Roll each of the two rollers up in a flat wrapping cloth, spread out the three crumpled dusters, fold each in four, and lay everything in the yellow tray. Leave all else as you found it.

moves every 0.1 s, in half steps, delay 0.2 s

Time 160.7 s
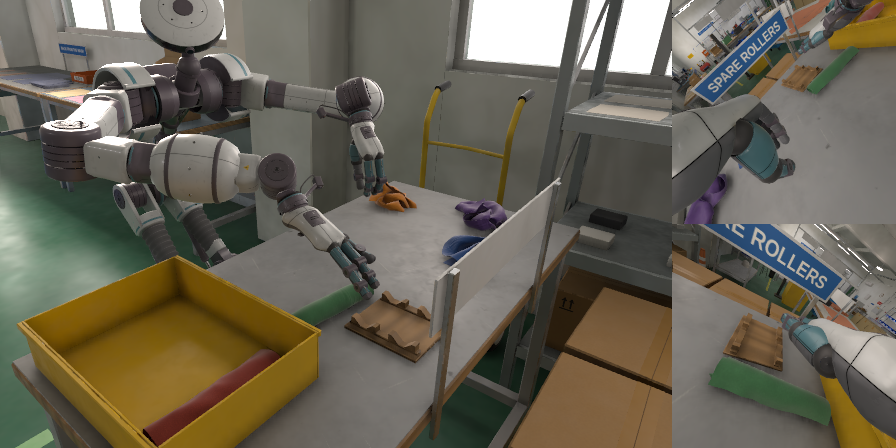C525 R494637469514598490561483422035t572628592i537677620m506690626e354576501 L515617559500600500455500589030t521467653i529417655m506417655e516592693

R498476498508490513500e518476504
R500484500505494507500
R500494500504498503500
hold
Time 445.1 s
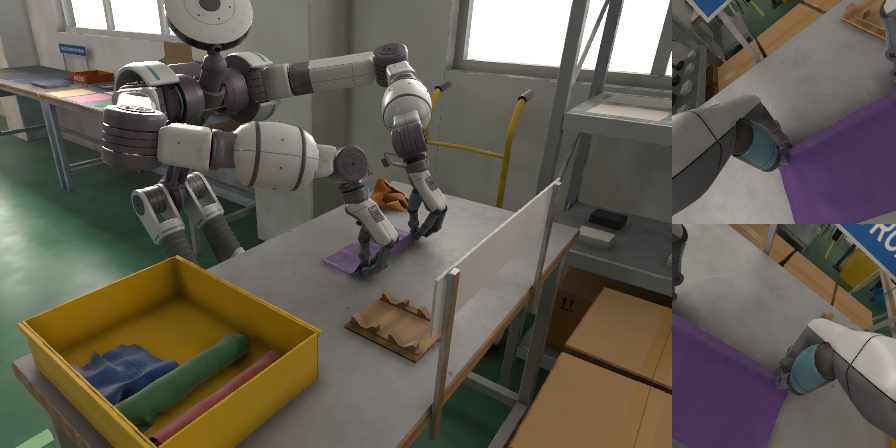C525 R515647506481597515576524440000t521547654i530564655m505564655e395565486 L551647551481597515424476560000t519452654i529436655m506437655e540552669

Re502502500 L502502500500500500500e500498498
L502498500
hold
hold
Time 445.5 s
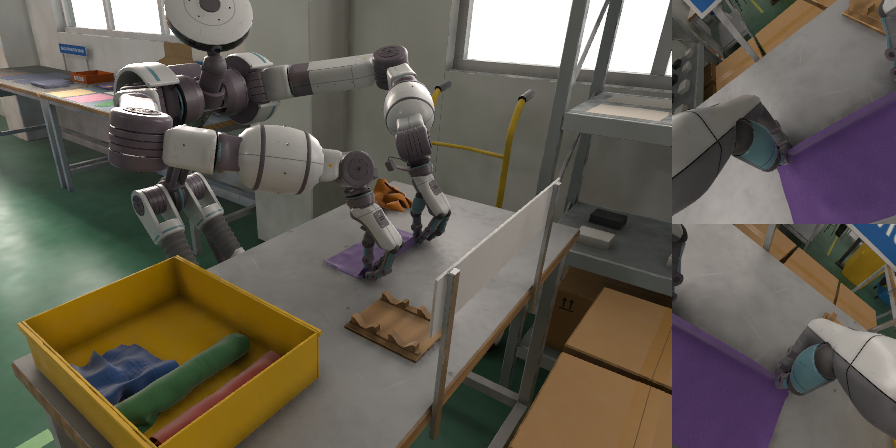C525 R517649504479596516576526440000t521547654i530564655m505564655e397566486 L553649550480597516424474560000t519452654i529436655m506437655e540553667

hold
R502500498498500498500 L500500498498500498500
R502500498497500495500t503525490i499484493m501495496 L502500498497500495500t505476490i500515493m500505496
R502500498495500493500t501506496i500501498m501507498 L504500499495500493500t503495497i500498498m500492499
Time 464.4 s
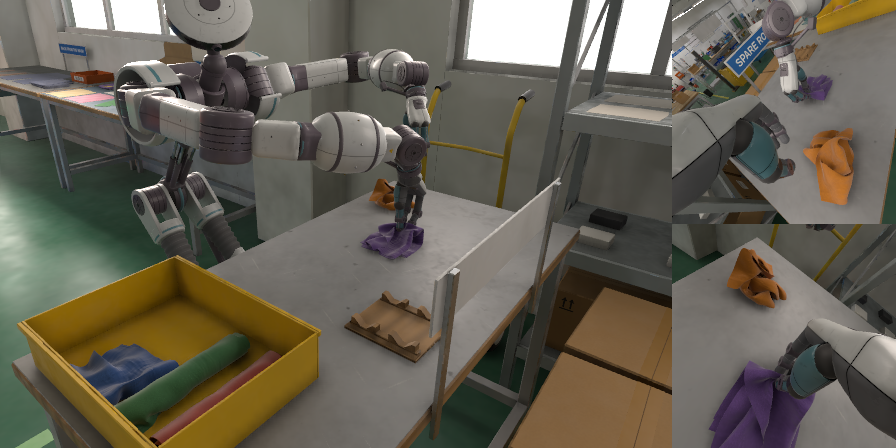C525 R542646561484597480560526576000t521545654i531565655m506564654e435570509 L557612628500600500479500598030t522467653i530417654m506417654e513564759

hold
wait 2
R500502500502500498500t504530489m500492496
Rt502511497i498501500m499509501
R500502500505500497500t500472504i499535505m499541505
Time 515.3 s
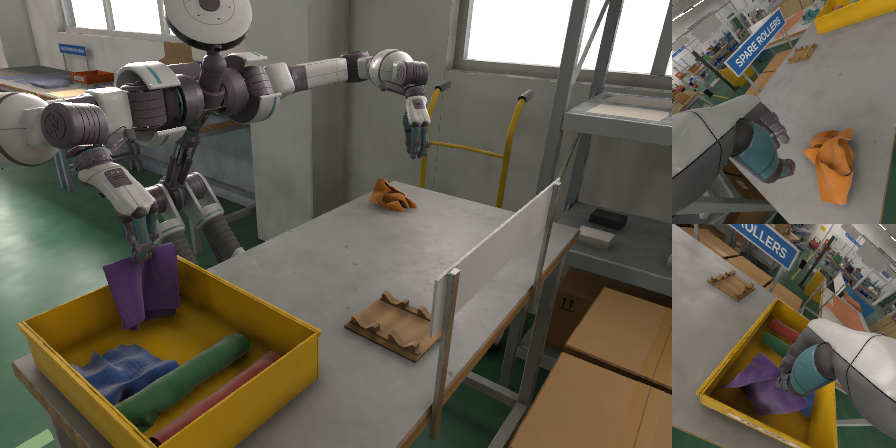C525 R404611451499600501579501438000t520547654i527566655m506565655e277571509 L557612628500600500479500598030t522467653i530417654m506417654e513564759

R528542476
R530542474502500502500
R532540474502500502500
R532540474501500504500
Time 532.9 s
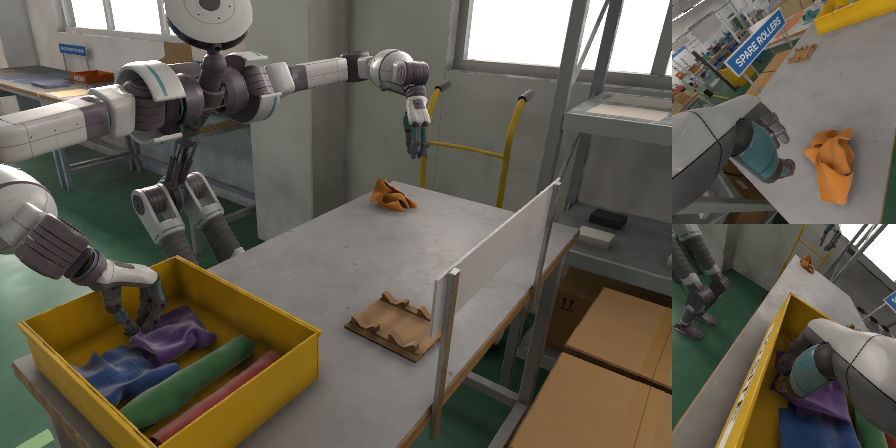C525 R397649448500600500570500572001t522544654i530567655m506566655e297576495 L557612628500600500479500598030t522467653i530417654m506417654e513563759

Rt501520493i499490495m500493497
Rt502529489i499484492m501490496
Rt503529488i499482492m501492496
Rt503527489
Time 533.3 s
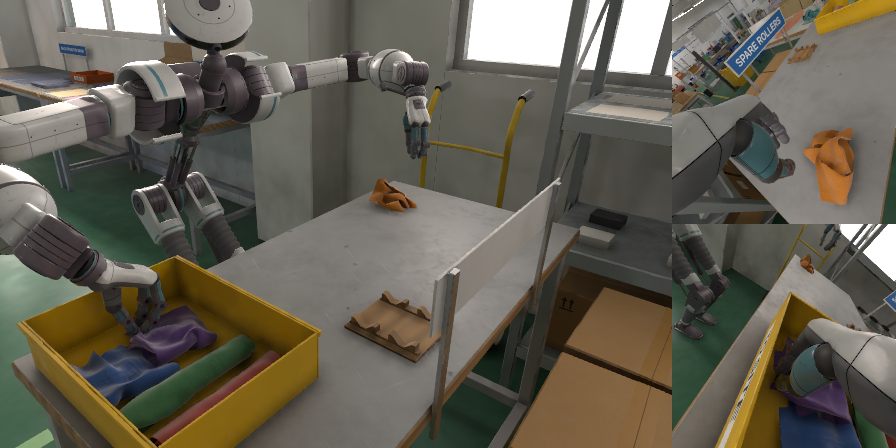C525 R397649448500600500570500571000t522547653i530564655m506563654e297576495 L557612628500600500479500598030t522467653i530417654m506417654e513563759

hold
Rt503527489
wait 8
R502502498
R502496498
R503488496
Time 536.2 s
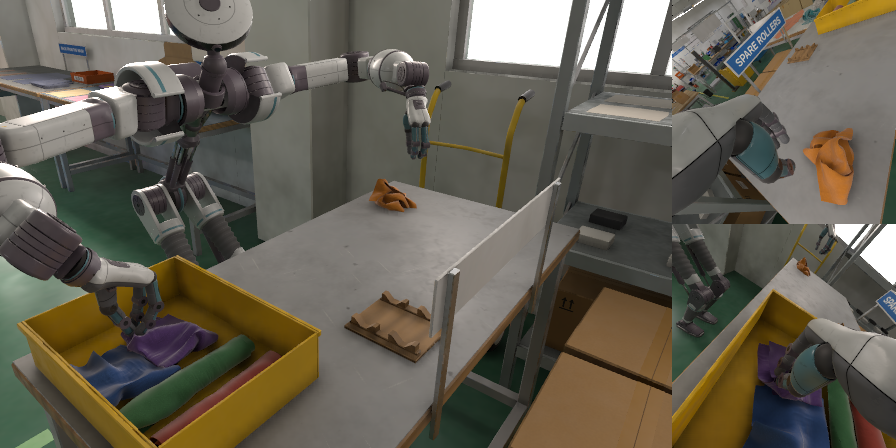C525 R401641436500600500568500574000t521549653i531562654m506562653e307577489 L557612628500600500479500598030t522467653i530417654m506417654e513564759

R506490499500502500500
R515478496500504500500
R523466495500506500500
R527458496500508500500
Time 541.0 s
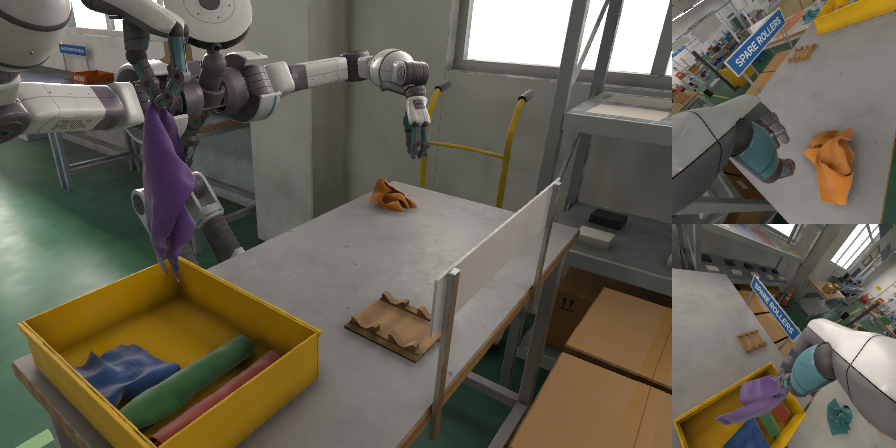C525 R428536440500600500599500486000t520550653i526564654m506561653e326551485 L557612628500600500479500598030t522467653i530417654m506417654e513563759

hold
hold
hold
hold
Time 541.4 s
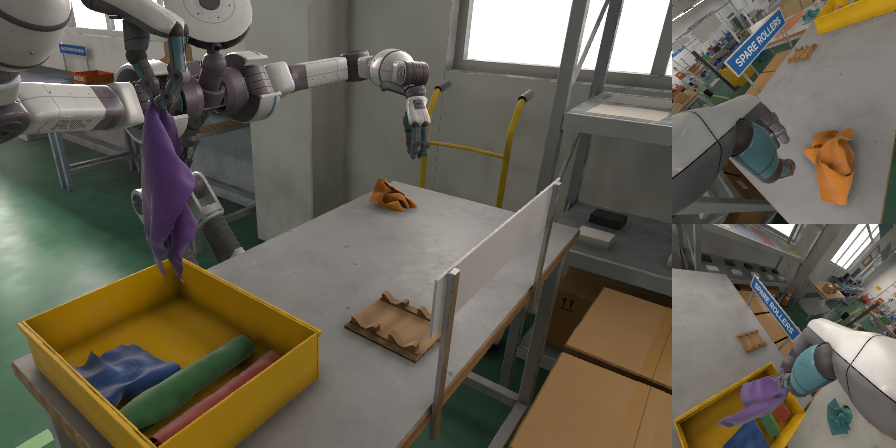C525 R428536440500600500599500486000t520550653i526564654m505561653e326551485 L557612628500600500479500598030t522467653i530417654m506417654e513563759

hold
hold
hold
hold
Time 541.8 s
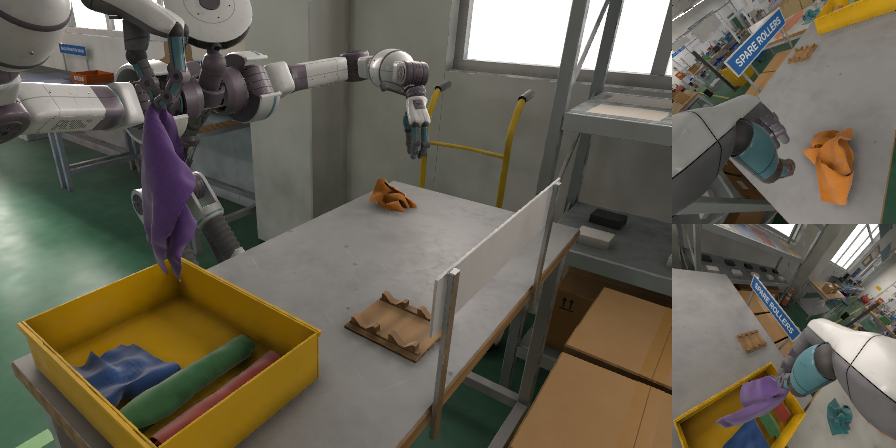C525 R428536440500600500599500486000t520550653i526564654m505561653e326551485 L557612628500600500479500598030t522467653i530417654m506417654e513563759

hold
hold
R509500509
R522500519
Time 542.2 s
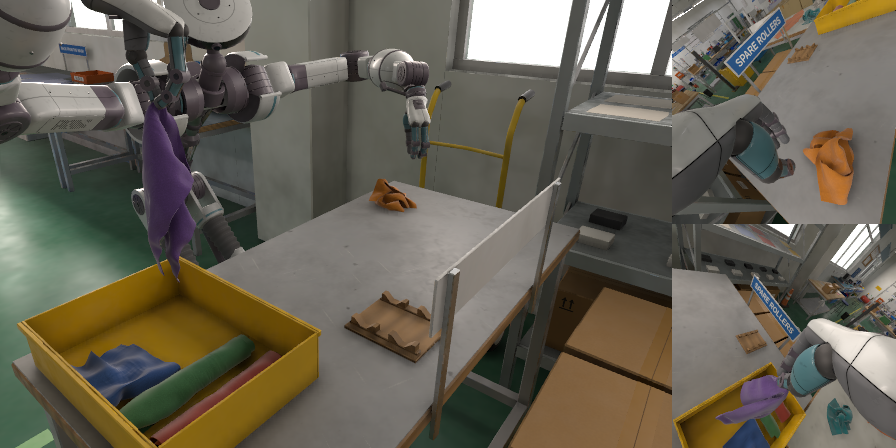C525 R428536440500600500599500486000t520550653i526564654m505561653e326551485 L557612628500600500479500598030t522467653i530417654m506417654e513563759

R536500531
R545500539e514490498
R550500545
R552498548
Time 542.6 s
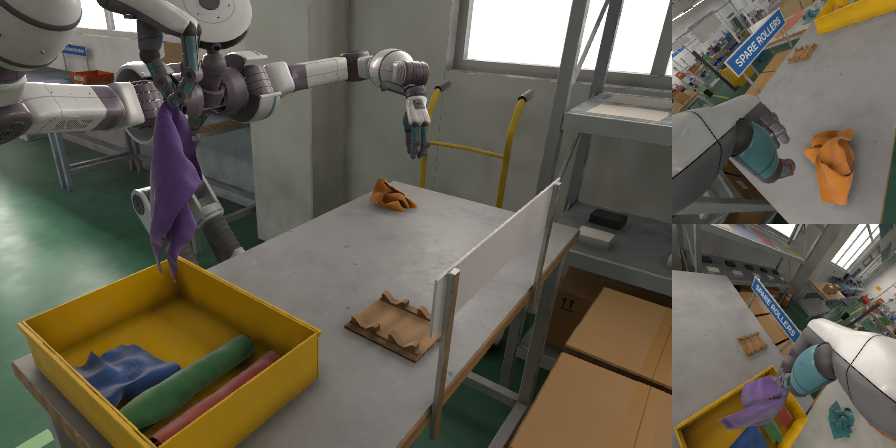C525 R433536445500600500599500486000t520550653i526564654m505561653e327551484 L557612628500600500479500598030t522467653i530417654m506417654e513563759

R554498550500500500500
R556500550
R556502550e525488497
R556500548
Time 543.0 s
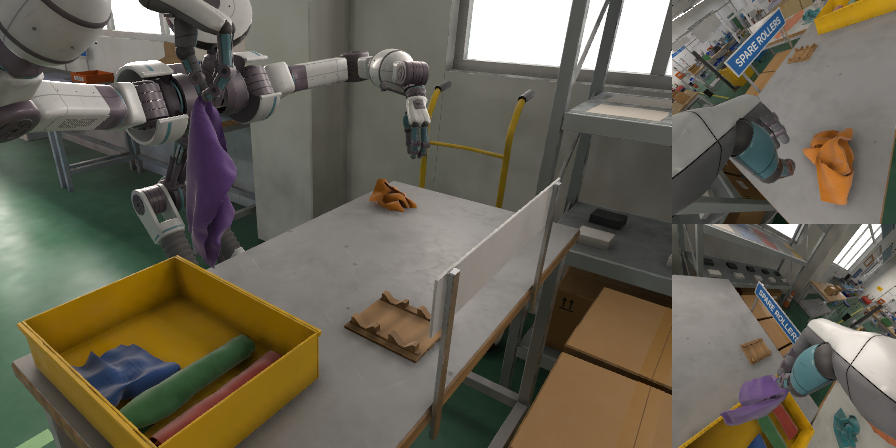C525 R444536455500600500599500486000t520550653i526564654m505561653e332549484 L557612628500600500479500598030t522467653i530417654m506417654e513563759

R556498550
R556500548
R556504548
R556506546e533486498
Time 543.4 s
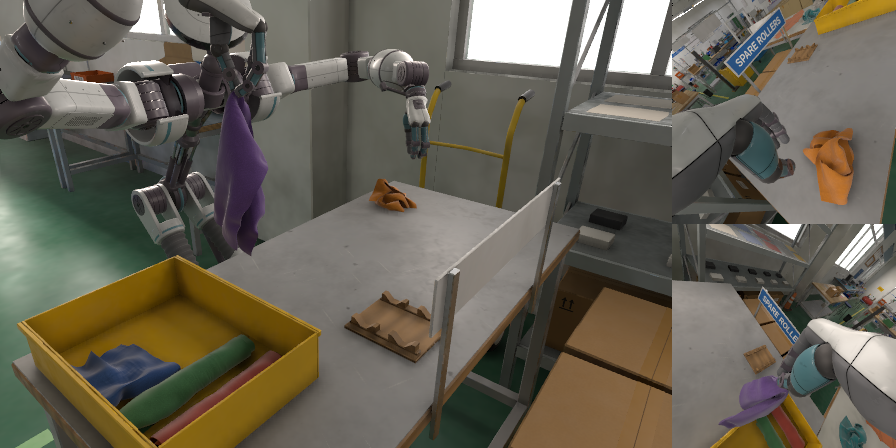C525 R455536466500600500599500486000t520550653i526564654m505561653e338547483 L557612628500600500479500598030t522467653i530417654m506417654e513563759

R559510544
R559514542
R559520542
R557522540
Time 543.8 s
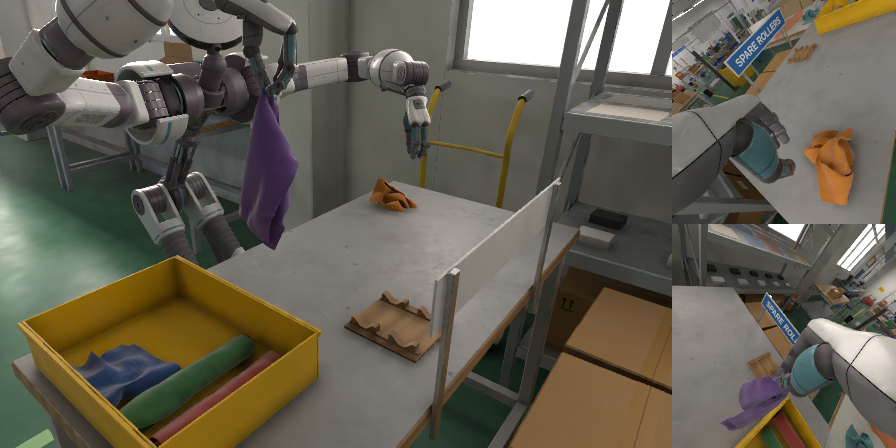C525 R467537476500600500599500486000t520550653i526564654m505561653e345544483 L557612628500600500479500598030t522467653i530417654m506417654e513563759

R557522538
R559522540e542494500
R559520540e542490502
R559520540e542494502
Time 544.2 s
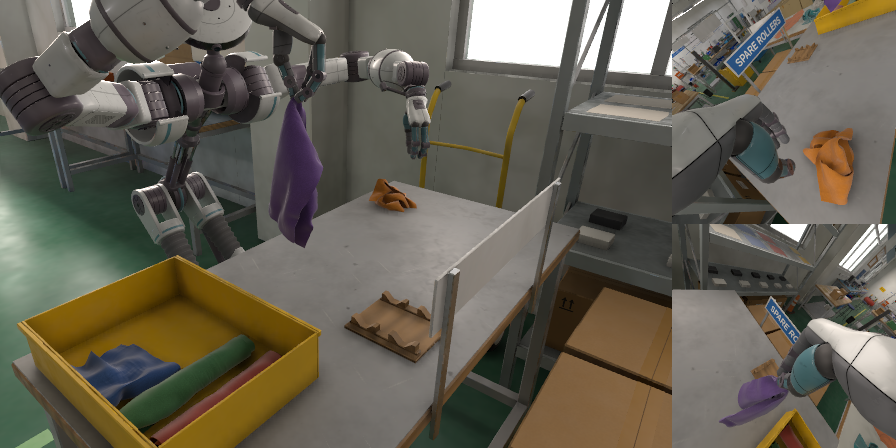C525 R479542484500600500599500486000t520550653i526564654m505561653e354545482 L557612628500600500479500598030t522467653i530417654m506417654e513563759

R557522538e544496502
R559522540
R557522538
R559522540
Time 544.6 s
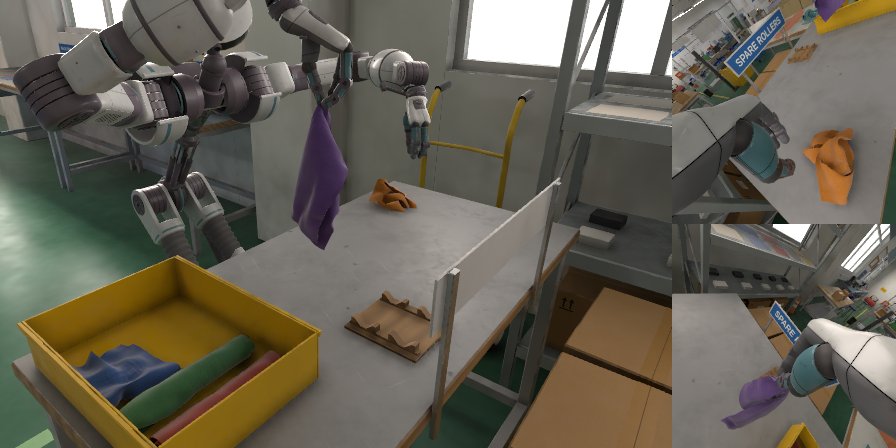C525 R491546493500600500599500486000t520550653i526564654m505561653e363543483 L557612628500600500479500598030t522467653i530417654m506417654e513563759

R559522540
R559522540e549492509
R557520538
R557518540
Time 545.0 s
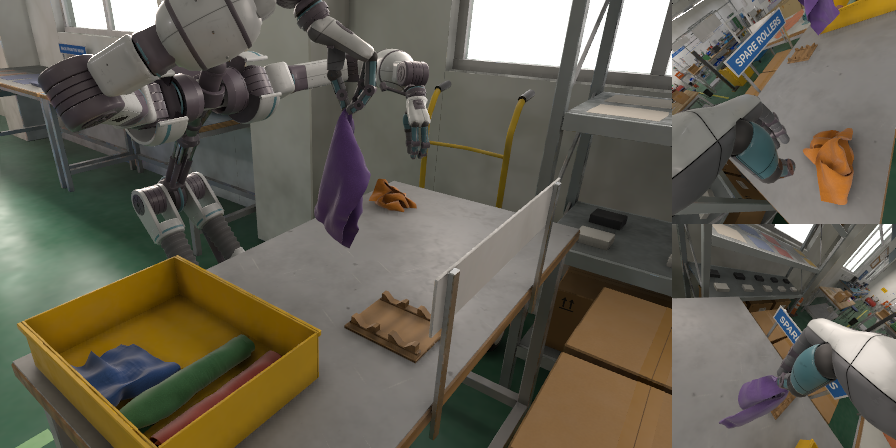C525 R504551502500600500599500486000t520550653i526564654m505561653e374543484 L557612628500600500479500598030t522467653i530417654m506417654e513563759

R557520542
R559520542
R557520542e552494515
R557520544e552492517
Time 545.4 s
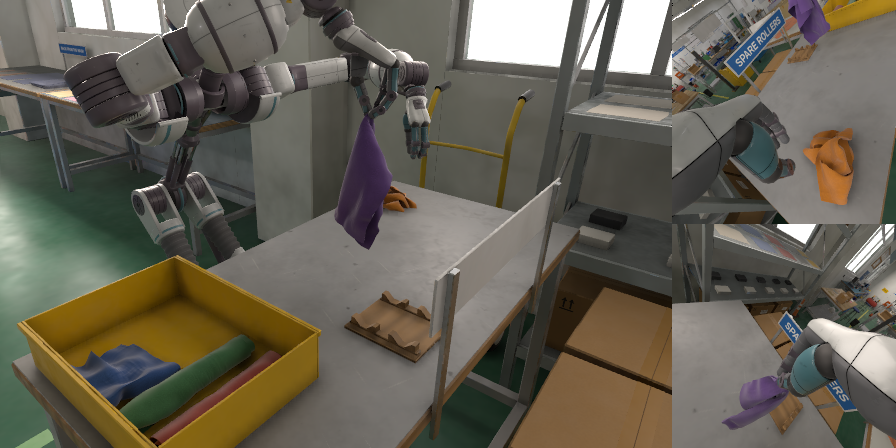C525 R516555510500600501599500486000t520550653i526564654m505561653e385542486 L557612628500600500479500598030t522467653i530417654m506417654e513563759

R556516546
R556518546
R557518544
R555518544e553492523
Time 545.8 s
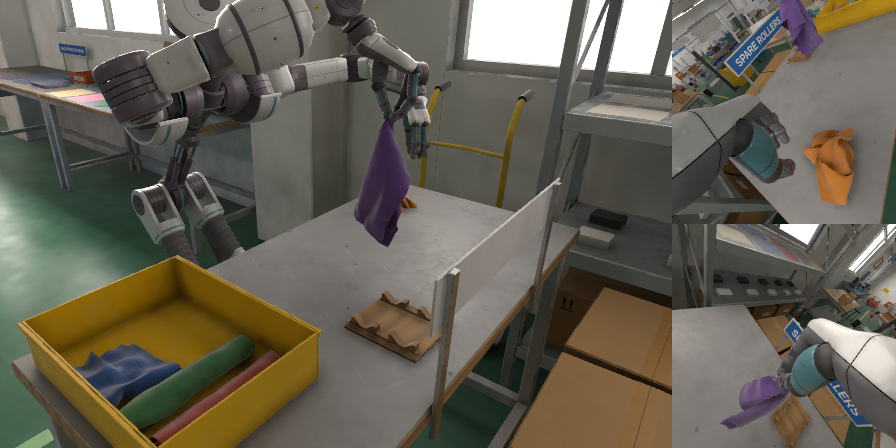C525 R527559520500600501599500486000t520550653i526564654m505561653e396542490 L557612628500600500479500598030t522467653i530417654m506417654e513563759

R549514539e545490522
R542510534e540496520
R529510524
R520508515
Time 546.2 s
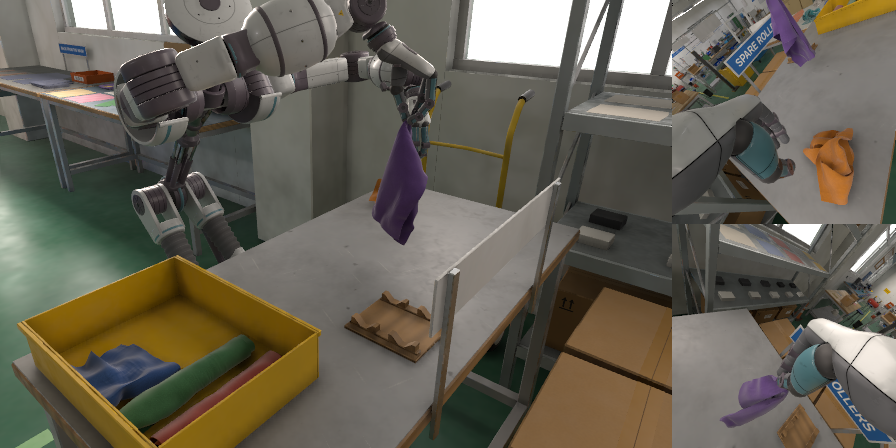C525 R538562529500600501599500486000t520550653i526564654m505561653e407541495 L557612628500600500479500598030t522467653i530417654m506417654e513563759

hold
R502500502
R498498500498502500500
hold
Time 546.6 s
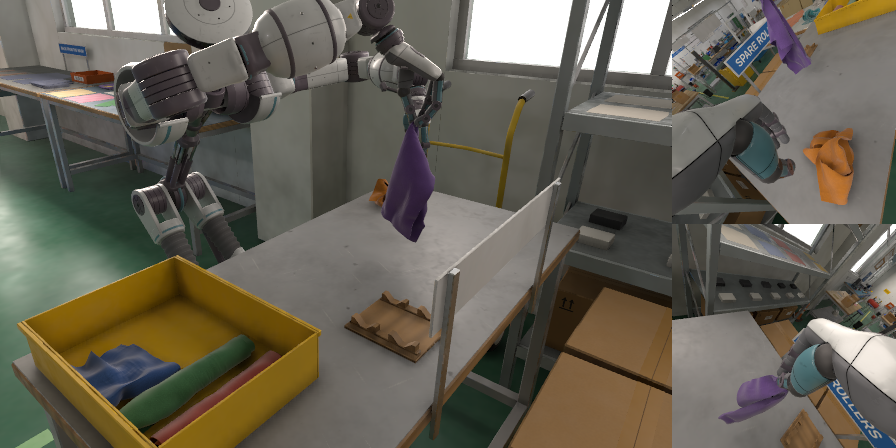C525 R542564532500600501599500486000t520550653i526564654m505561653e412541497 L557612628500600500479500598030t522467653i530417654m506417654e513563759

hold
hold
hold
hold
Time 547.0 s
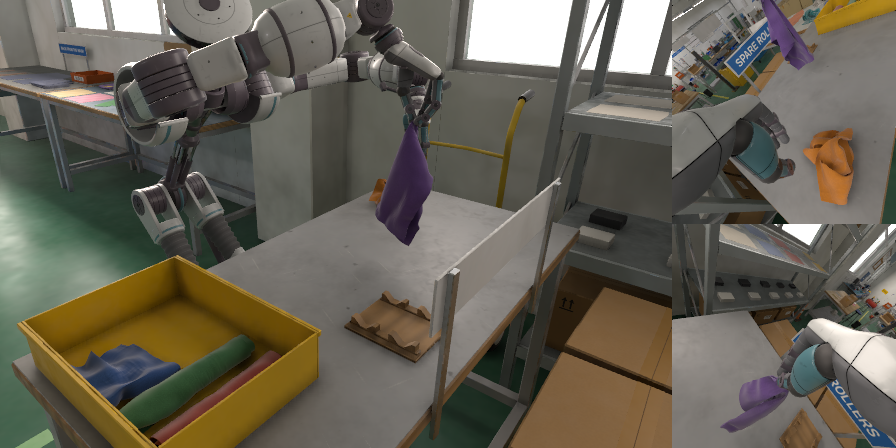C525 R542563532500600500599500485000t520550653i526564654m505561653e412541497 L557612628500600500479500598030t522467653i530417654m506417654e513563759

R500500500
hold
hold
hold
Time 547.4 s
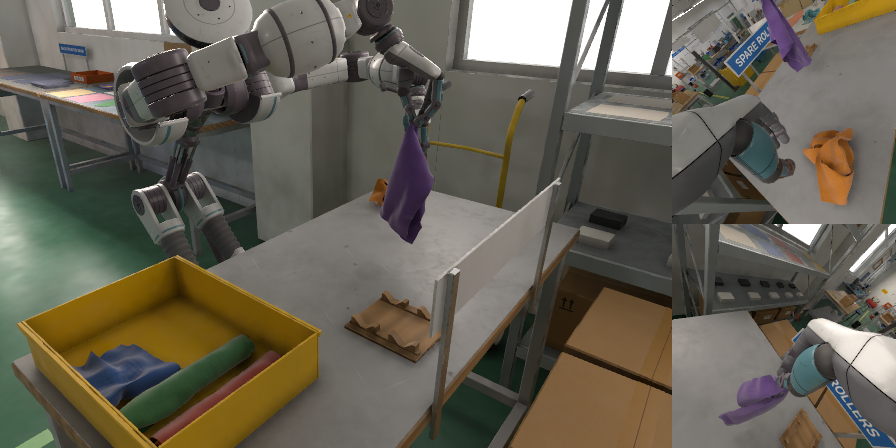C525 R542563532500600500599500485000t520550653i526564654m505561653e412541497 L557612628500600500479500598030t522467653i530417654m506417654e513563759

hold
hold
hold
hold
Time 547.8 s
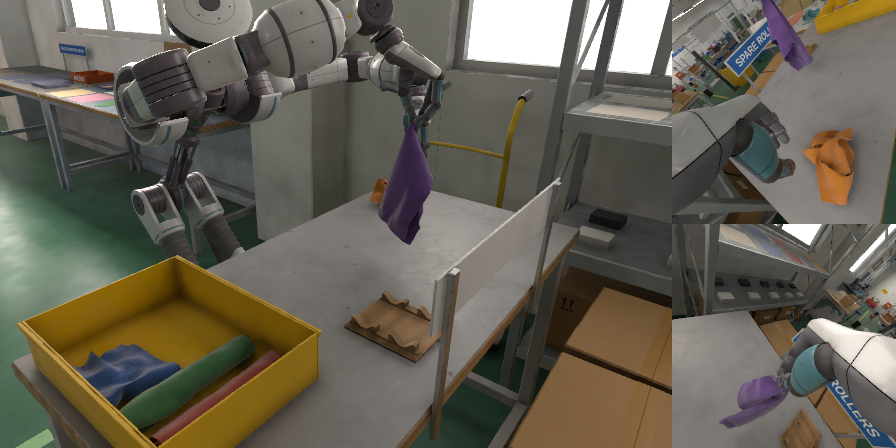C525 R542563532500600500599500485000t520550653i526564654m505561653e412541497 L557612628500600500479500598030t522467653i530417654m506417654e513563759

hold
hold
hold
hold
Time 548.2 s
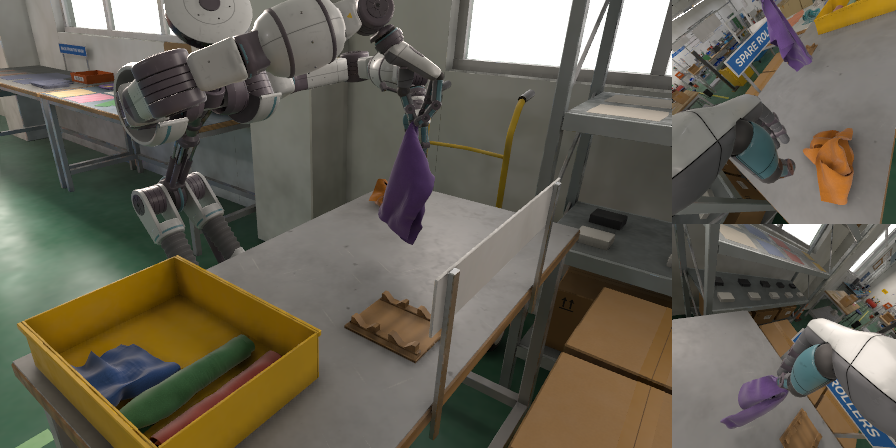C525 R542563532500600500599500485000t520550653i526564654m505561653e412541497 L557612628500600500479500598030t522467653i530417654m506417654e513563759

hold
hold
hold
hold
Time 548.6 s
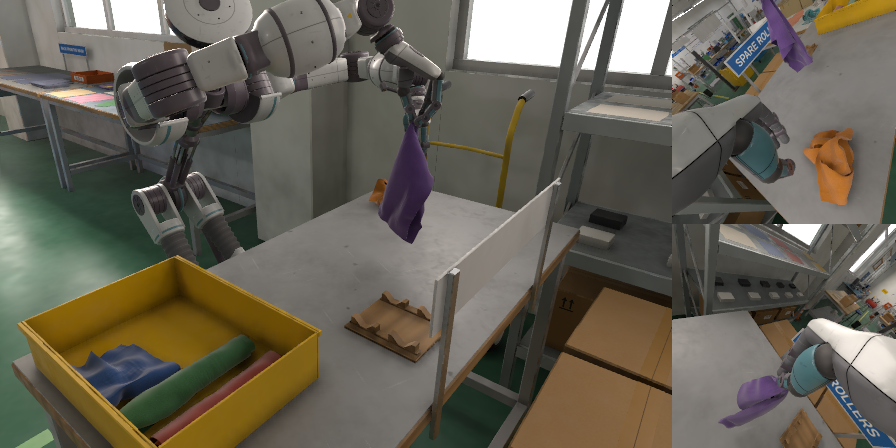C525 R542563532500600500599500485000t520550653i526564654m505561653e412541497 L557612628500600500479500598030t522467653i530417654m506417654e513563759

hold
hold
hold
hold
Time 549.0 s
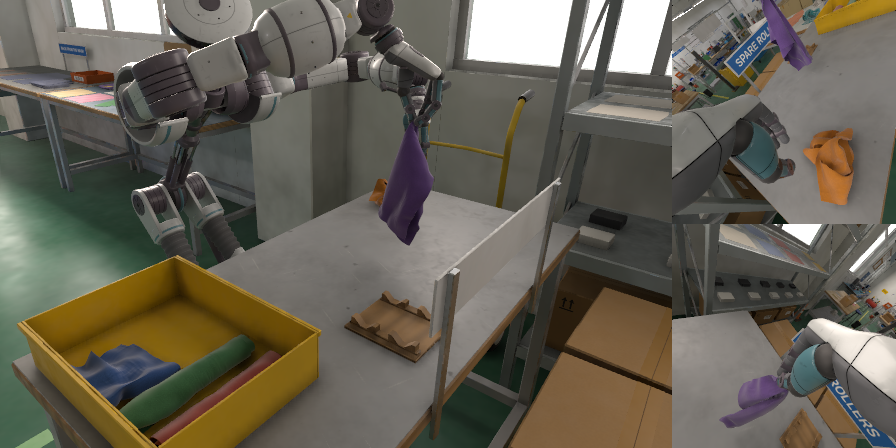C525 R542563532500600500599500485000t520550653i526564654m505561653e412541497 L557612628500600500479500598030t522467653i530417654m506417654e513563759

hold
hold
hold
hold
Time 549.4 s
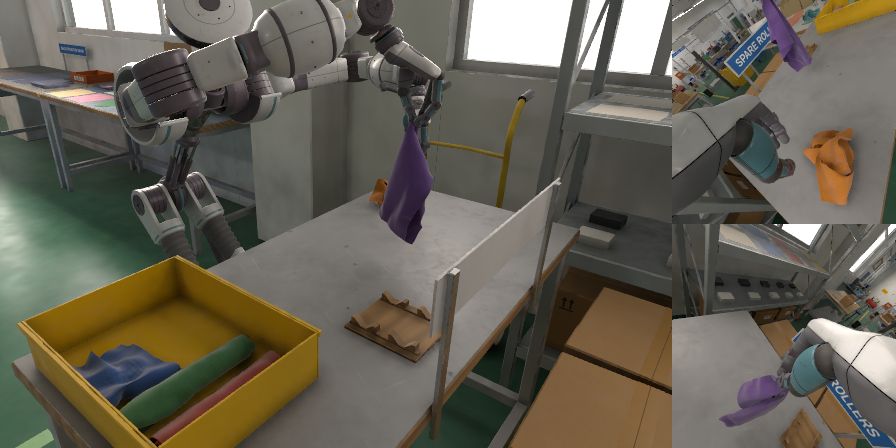C525 R542563532500600500599500485000t520550653i526564654m505561653e412541497 L557612628500600500479500598030t522467653i530417654m506417654e513563759

hold
hold
hold
hold
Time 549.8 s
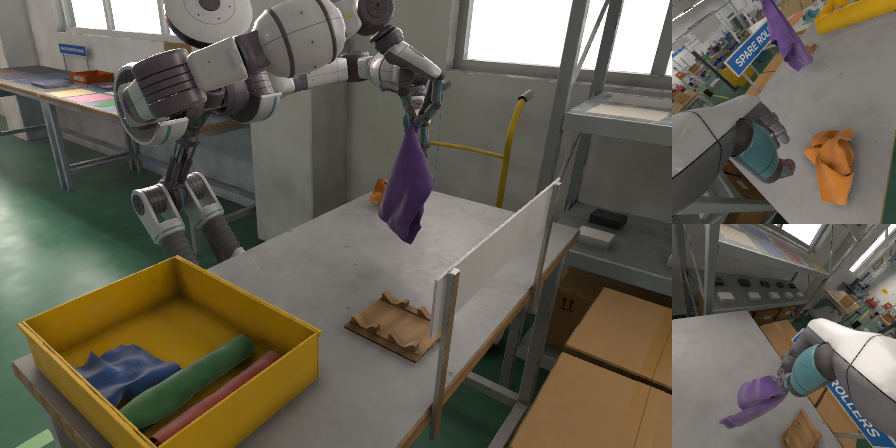C525 R542563532500600500599500485000t520550653i526564654m505561653e412541497 L557612628500600500479500598030t522467653i530417654m506417654e513563759

hold
L501494492499496504500t500499500i500501500m500501500
L504488484497492508500t500497500
L506480475494488513500t500499500i500499500
L507478467493484519500t500499500i500500501
L509474461491482523500t500501500
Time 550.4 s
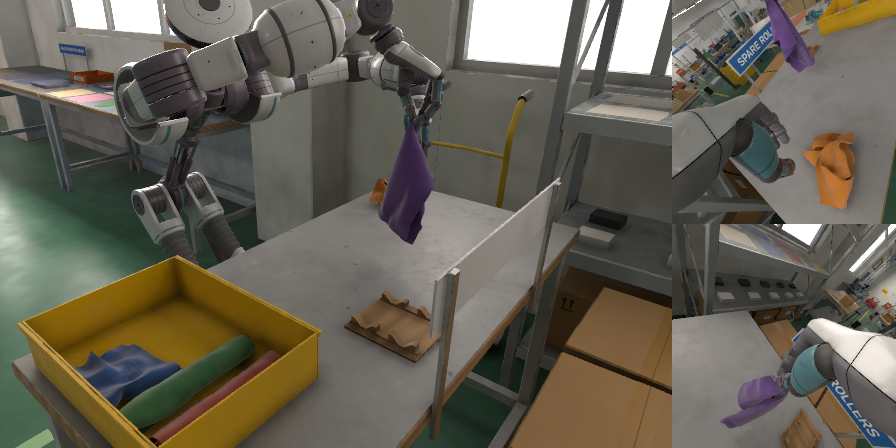C525 R542563532500600500599500485000t520550653i526564654m505561653e412541497 L557611626497600499477500597028t522466653i530417654m506417654e514563758

L509472461491480523500i500501500
L509470461491480523500
L508470459491480523500
L508472459491480525500
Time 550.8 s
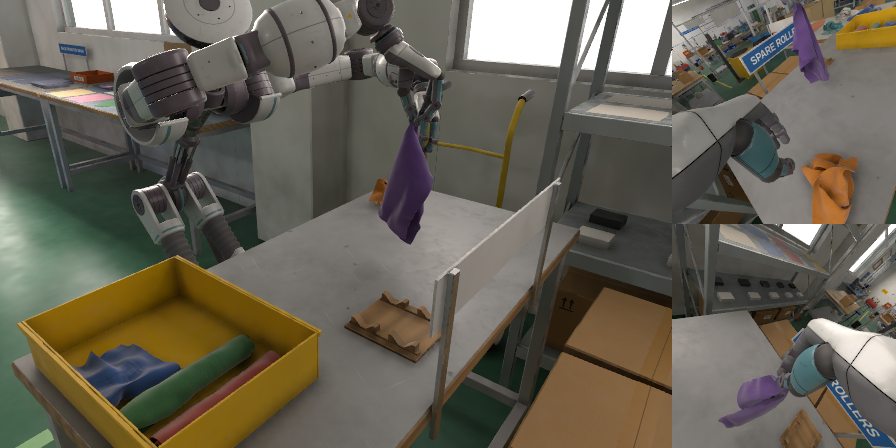C525 R542563532500600500599500485000t520550653i526564654m505561653e412541497 L558605619482598492465502594028t522466653i530417655m506417654e518560753

L508474459489480523500
L506478458487480522500e511488479
L504482458487478522500e508488485
L502486456485478520500
